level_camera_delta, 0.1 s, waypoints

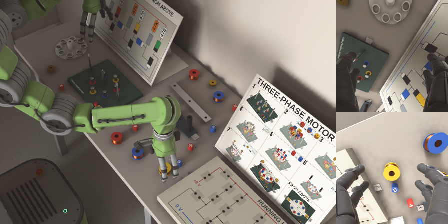R -10 1169 800, -1 100 0, -35 0 94, 98, tips 18 -58 147, 18 56 147, -18 56 147, -18 -56 147. L -269 1066 1363, 0 100 0, 44 0 90, 126, tips 18 74 147, 18 -74 147, -18 -74 147, -18 74 147. Base. Camera 2005, 0 75 66, 100 0 0

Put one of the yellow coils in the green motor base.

R501504502500500499491t500503500i500493500m500493500r500507500 L498500500500501500500 B500500500
